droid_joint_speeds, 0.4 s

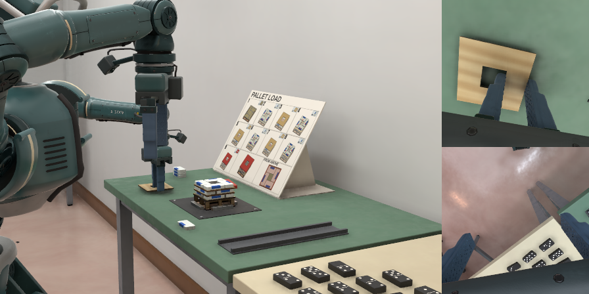R joints 147 50 -115 111 -51 98 -124, 353 -221 272, 0 0 -100, 0 100 0, 110. L joints 91 113 -96 119 -93 85 35, 246 510 19, 0 0 -100, 48 -88 0, 26. Torso joints 301. Base. Camera 508 -1239 456, -5 98 -18, 100 5 0

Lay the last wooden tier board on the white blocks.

[0.00, 0.00, 0.00, 0.00, 0.00, 0.00, 0.00, 0.00, 0.14, -0.26, 0.17, 0.03, 0.12, 0.29, 0.29, 0.85, 0.000, 0.000, 0.000, 0.000]
